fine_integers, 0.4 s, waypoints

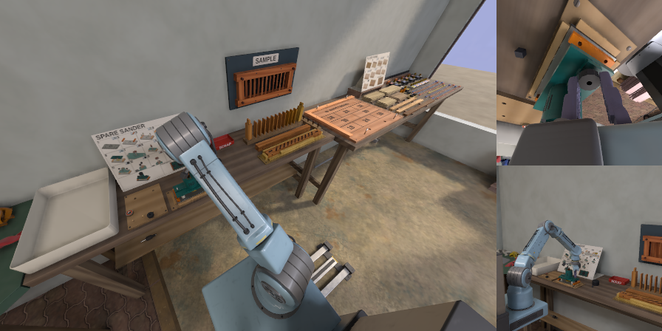R 619 46 70, -1 1 -100, -68 -73 0, 25. Base. Camera 9 141 687, 61 -38 -70, -53 -85 0
61944,4583,7046,-29173,11545,115,2476,0,0,0

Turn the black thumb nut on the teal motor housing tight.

62241,3545,6932,-20543,23886,117,1883,1,0,0
